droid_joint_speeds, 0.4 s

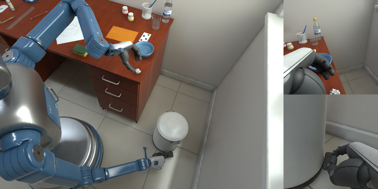R joints 8 7 0 59 -164 20 -151, 736 -295 61, 28 39 -88, 85 -52 4, 0, tips 46 111 134, 40 156 173, 7 57 91, -14 54 83, -31 53 77. L joints 107 40 -88 130 59 -105 141, 663 104 858, 41 -28 -87, -67 -74 -8, 66, tips 21 -23 177, 34 -110 178, 9 -110 178, -14 -57 94, -30 -55 84. Torso joints 22. Camera 405 -529 1596, 24 48 -84, 92 -38 5

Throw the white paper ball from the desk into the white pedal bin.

[0.00, 0.00, 0.00, 0.00, 0.00, 0.00, 0.00, 1.00, 0.000, 0.000, 0.000, 0.000, 0.000, 0.000, 0.000, 0.000, 0.000, 0.000, 0.000, 0.000, 0.000, 0.000, 0.000, 0.04, 0.07, -0.13, 0.11, 0.01, -0.01, 0.16, 0.52, 0.000, 0.000, 0.000, 0.000, 0.000, 0.000, 0.000, 0.000, 0.000, 0.000, 0.000, 0.000, 0.000, 0.000, 0.000, 0.001]
